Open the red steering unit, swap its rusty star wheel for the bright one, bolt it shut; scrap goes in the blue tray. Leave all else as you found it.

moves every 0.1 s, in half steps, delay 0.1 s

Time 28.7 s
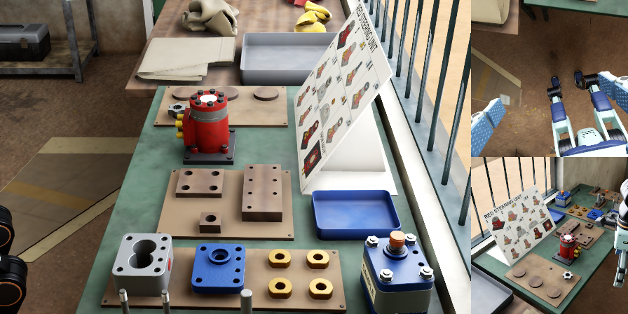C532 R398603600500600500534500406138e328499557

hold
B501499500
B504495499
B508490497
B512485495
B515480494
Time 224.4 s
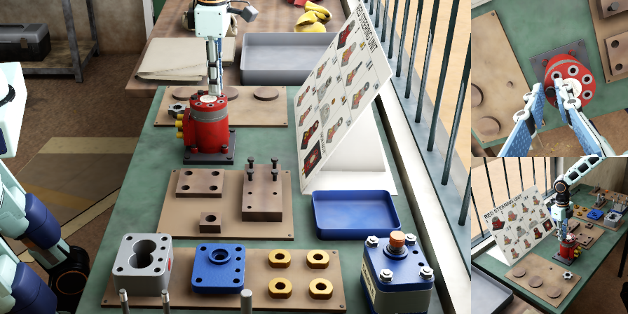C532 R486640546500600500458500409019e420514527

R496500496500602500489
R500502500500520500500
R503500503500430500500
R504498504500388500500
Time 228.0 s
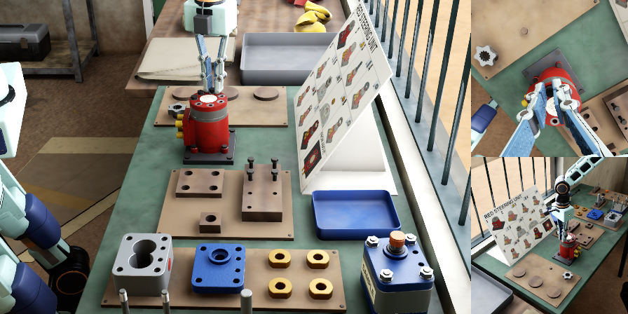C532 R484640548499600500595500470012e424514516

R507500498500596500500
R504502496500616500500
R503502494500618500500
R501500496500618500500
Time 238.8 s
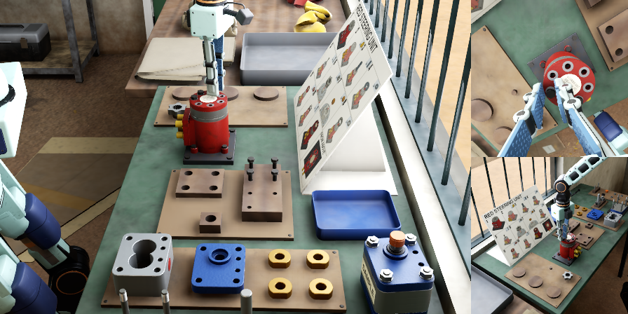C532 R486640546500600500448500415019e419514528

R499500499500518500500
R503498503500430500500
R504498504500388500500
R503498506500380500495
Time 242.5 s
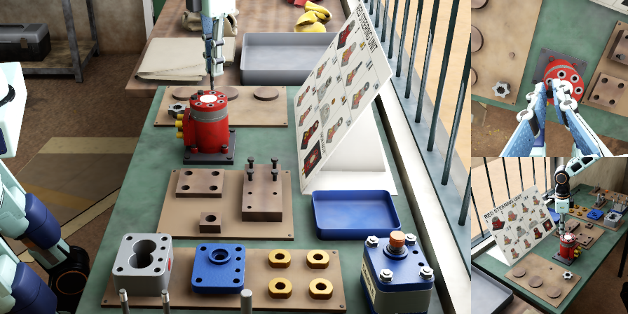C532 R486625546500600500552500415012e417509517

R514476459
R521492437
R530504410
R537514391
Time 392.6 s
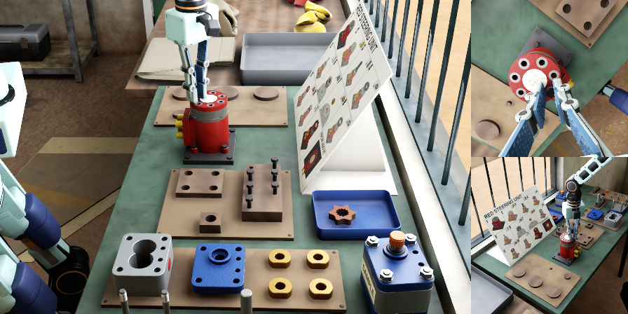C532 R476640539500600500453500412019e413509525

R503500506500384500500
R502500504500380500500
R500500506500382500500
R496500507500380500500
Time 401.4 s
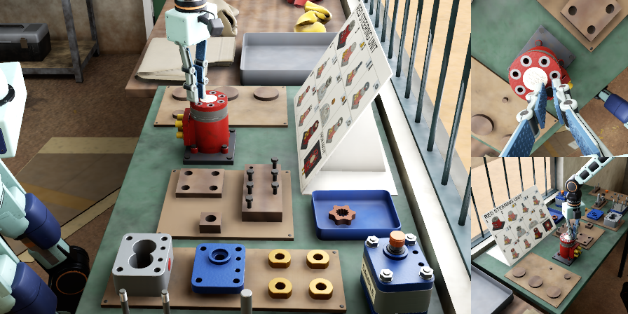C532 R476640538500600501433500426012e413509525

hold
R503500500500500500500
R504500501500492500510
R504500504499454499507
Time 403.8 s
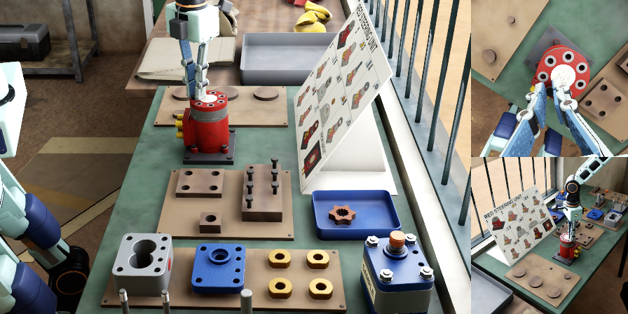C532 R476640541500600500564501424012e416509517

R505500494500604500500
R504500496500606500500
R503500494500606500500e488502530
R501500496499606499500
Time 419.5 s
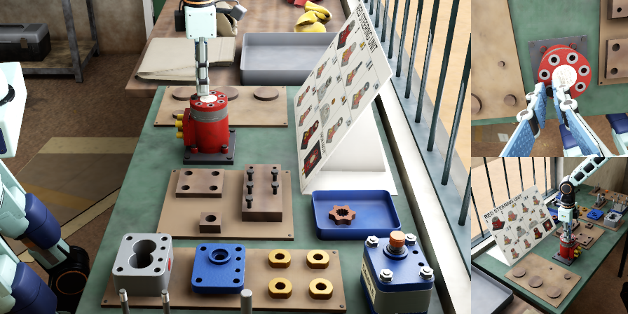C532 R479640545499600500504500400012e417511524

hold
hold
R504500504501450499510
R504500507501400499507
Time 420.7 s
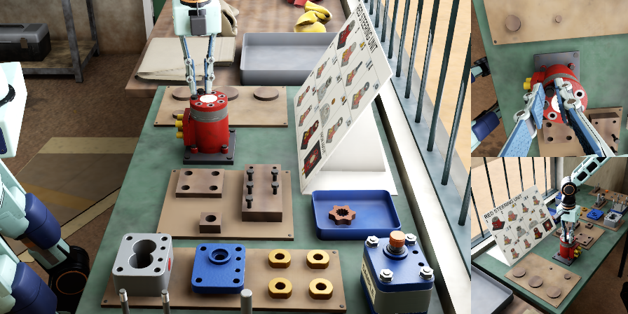C532 R477640547500600500593500537019e421511512

R500500500500482500500
R506500503500570500500
R506500503500610500500
R509500503500618500500
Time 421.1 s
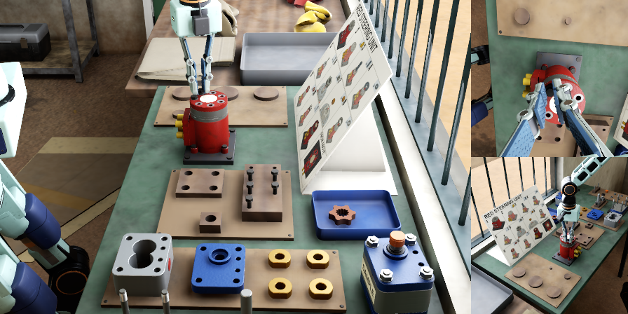C532 R477640547500600500599500510012e421511514

R507500501500620500495e488500533
R508500500500620500500
R508500500499616499500
R507500498499618499500
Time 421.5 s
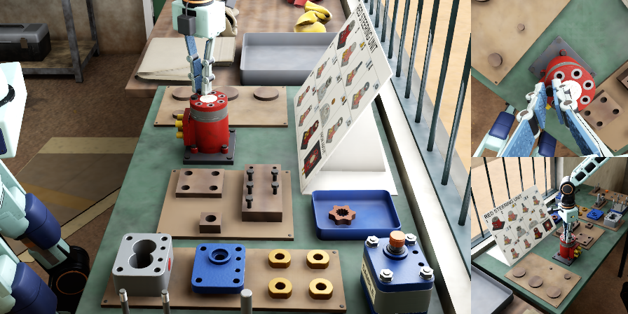C532 R479640546499600500561500421012e419511520

R507500496500618497500
R506500497500610497500
R506500497500568500500
R506500500500514500510
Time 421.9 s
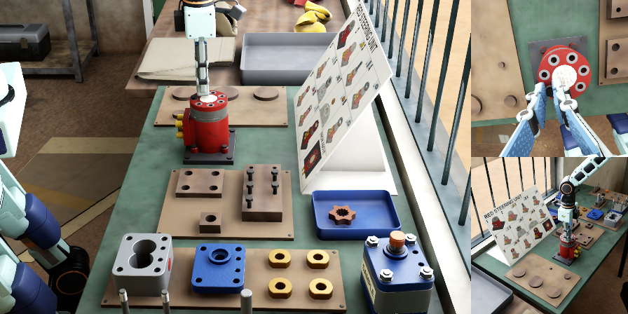C532 R479640545499600500503500400012e417511524

R504500504500454497507
R500500506500406497500
R496500504500386500500
R494500503500380500500
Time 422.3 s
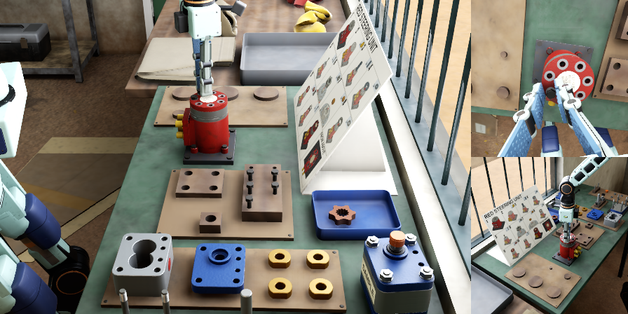C532 R479640546500600500557500418019e418511521

R494500503500382500500
R494498503500384500500
R493500502500380500500
R493502499500380500500
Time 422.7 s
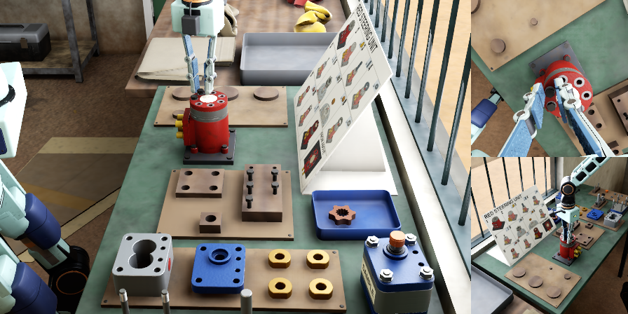C532 R478640547500600500600500493019e420511515

R494500497500382500500
R494500497500398500489
R499500499500480500500
R503500503500570500500
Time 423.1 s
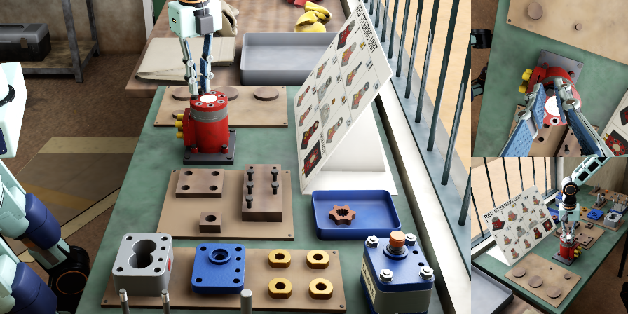C532 R477640547500600500587500550013e421511511

R507500504500612500500
R509500503500618500500
R508500500500618500495
R508500500500618500500
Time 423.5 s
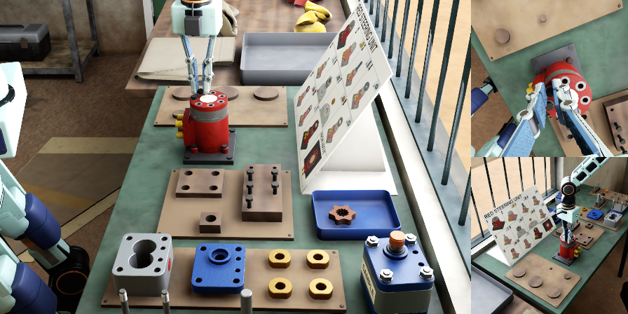C532 R478640547499600500594501465012e420511517

R507500498500618500500
R507500498500618500500e487500532
R507500496499618499500
R506500497499612499500
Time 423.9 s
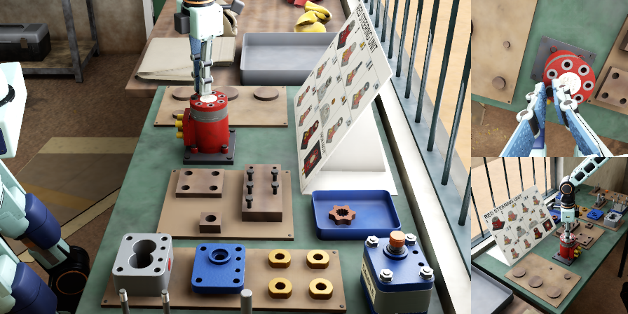C532 R479640546499600500532500405012e417511523

R504500498499570499500
R503498500500514497510
R503498503501454499507
R503498506500406500500
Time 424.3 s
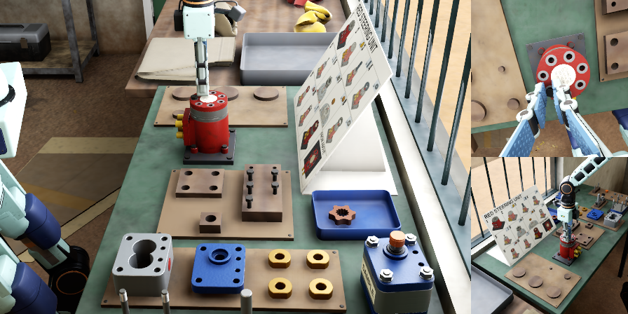C532 R479640546500600500527500404019e417511523

R499502504500384500500
R496502504500380500500
R494500503500380500500
R494498503501382499500
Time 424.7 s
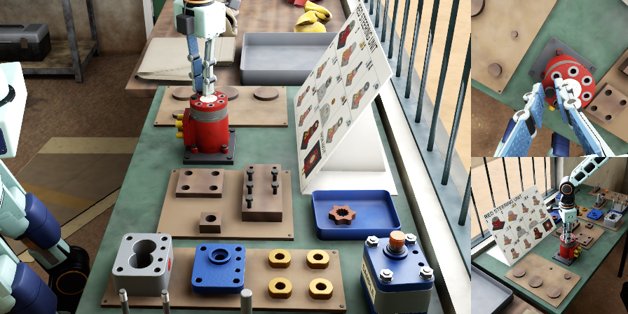C532 R479640547500600500587500451019e419511518

R493500502501382499500
R493500499500384500500
R493500499500384500500
R494500497500398500489
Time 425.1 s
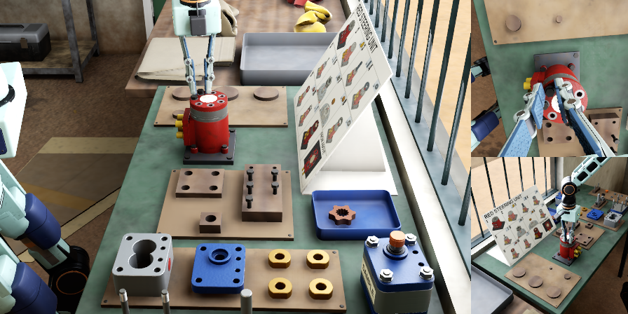C532 R477640547500600500589500546019e421511512

R499500499500480500500
R504500501500570500500
R507500504500612500500
R509500503500618500500
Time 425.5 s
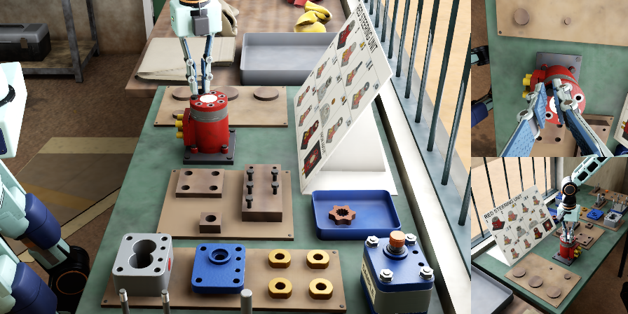C532 R477640547500600500599500511012e420511514

R507500501500620500495
R508500500500618500500
R508500500500620500500
R507500498500618500500
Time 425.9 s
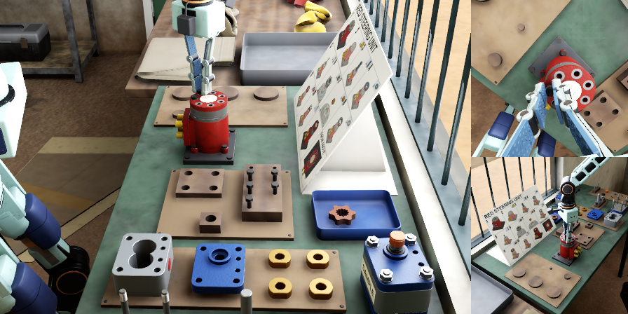C532 R478640546499600500570501429012e419511519

R507500496499618499500
R506500497499610499500
R506500497499570499500
R506500500500524497500
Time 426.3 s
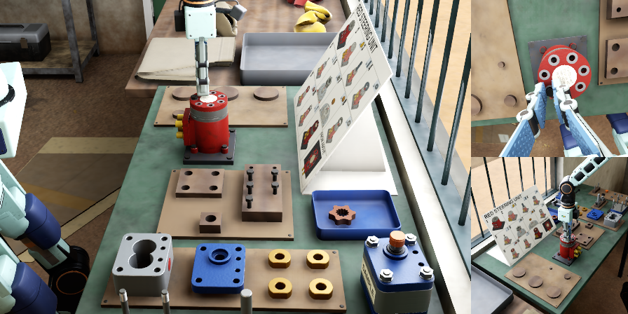C532 R479640545499600500503500400012e417511524

hold
hold
R504500504501450499510
R503500506501400499507
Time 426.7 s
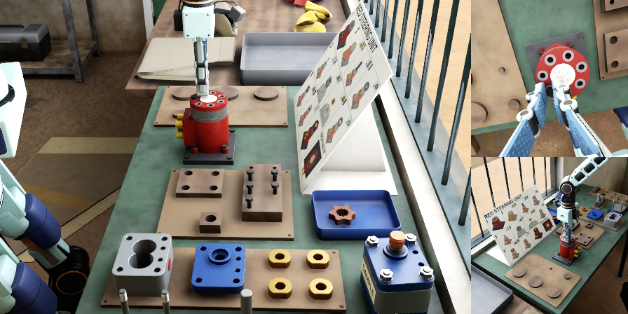C532 R479640546500600500516500401012e417511523

R502500507501382499500
R496500504500378500500
R494500503500380500500
R494500503500380500500
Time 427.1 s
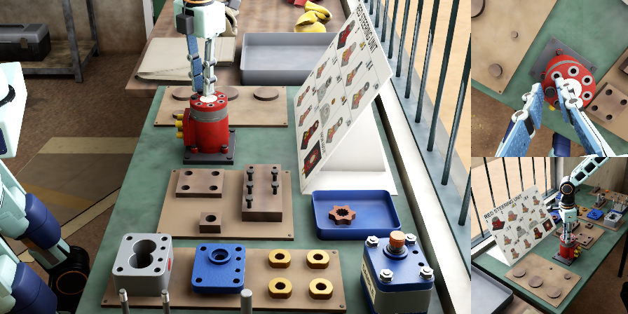C532 R479640547500600500587500450022e419511517

R493500502500380500500e505498480
R493500499500380500500
R494500497500382500500
R496500496500396500489
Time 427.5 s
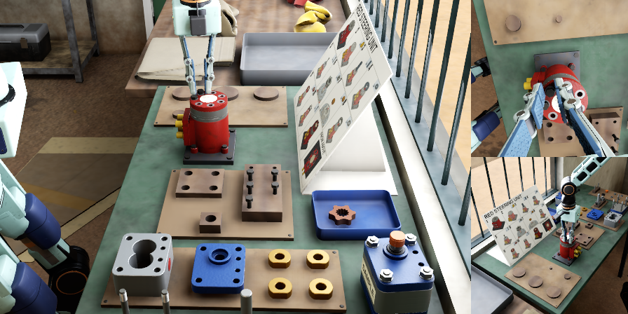C532 R477640547500600500593500537019e421511512

R500500500500480500500
R504500504500572500500
R507500504500612500500
R507500504501616499500
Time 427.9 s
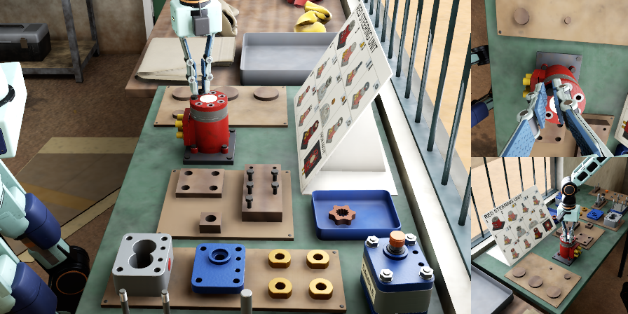C532 R478640547499600500600501499012e420511514

R509500503501620499495
R510500501500620500500
R508500500500622500500
R507500498499620499500
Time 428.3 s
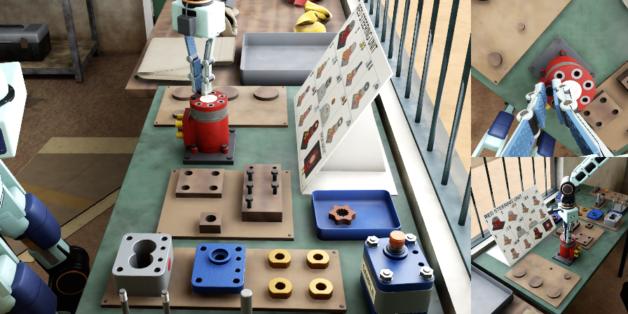C532 R478640546499600500571501429012e419511519

R508500497500620497500
R507498496500612497500
R507498498500572497500
R506498500499516499510
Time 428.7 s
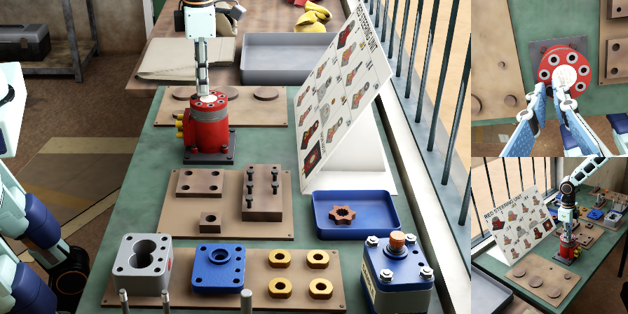C532 R479640545499600500504500400012e417511524

R506498503501454499507
R503500506501406499500
R497500506500388500500
R495500506500382500500
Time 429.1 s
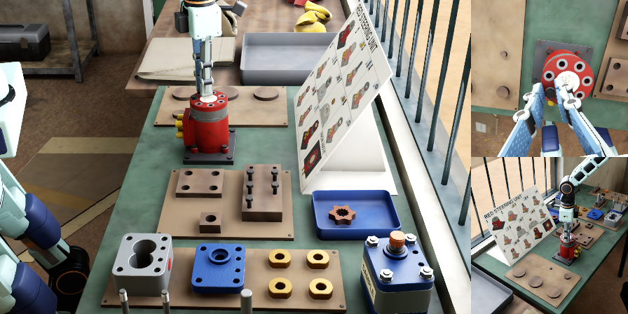C532 R479640546500600500557500418019e418511520

R494500503500380500500
R494500500501380499500
R493500502501380499500
R494500500500382500500
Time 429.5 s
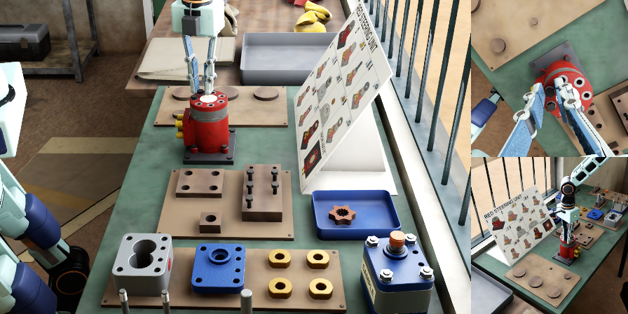C532 R478640547500600500600500493019e420511514

R494500497500382500500
R494500497500396500489
R499500499500478500500
R504500501500570500500
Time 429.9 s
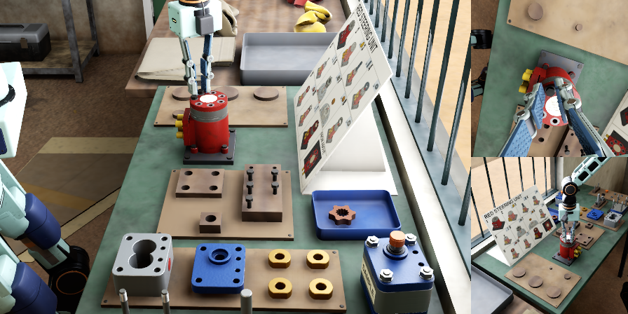C532 R477640547500600500591500542013e421511510

R507500504500614500500e488498536
R507500504500618500500
R509500503500618500495
R508500500500620500500
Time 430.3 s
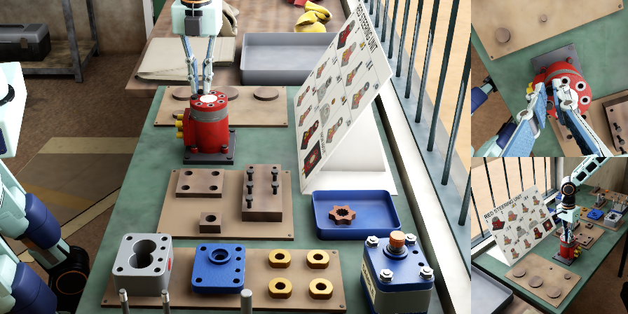C532 R478640546499600500590501456012e419511517

R508500500500620500500
R507500498499620499500
R507500498499620499500
R506500497499610499500
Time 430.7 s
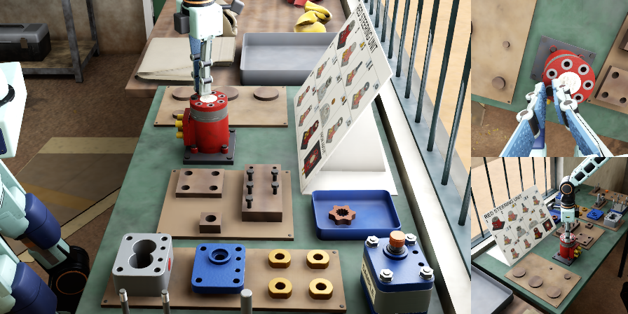C532 R479640546499600500532500405012e417511523

R506500497500568497500
R506500500500514497510
R504500504501454499507
R500500506500406500500
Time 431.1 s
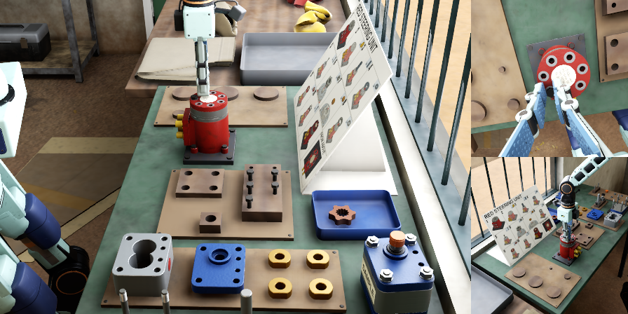C532 R479640546500600500527500404019e417511523

R496500504500386500500
R496500504500380500500
R494500503500384500500
R494500503500382500500
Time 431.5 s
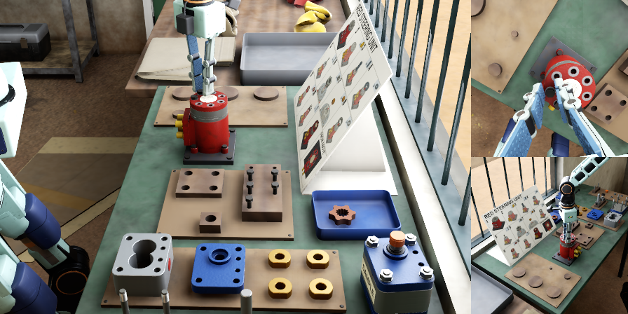C532 R478640547500600500592500461019e419511518

R494500500500382500500
R493500499500382500500
R493500499500384500500
R496498499500400500489
